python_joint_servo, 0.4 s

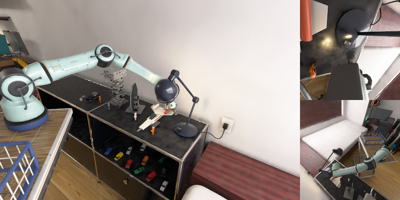R joints 58 76 -39 58 37 34 -76, 358 -830 116, -13 -41 -90, -21 -88 43, 40. Camera -514 -500 695, 87 -16 -47, -17 -99 3
arm.servo_j([1.008, 1.333, -0.674, 1.015, 0.637, 0.585, -1.331])
arm.gripper.move(0.040)

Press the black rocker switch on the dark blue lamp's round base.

arm.servo_j([0.964, 1.266, -0.696, 1.050, 0.609, 0.632, -1.303])
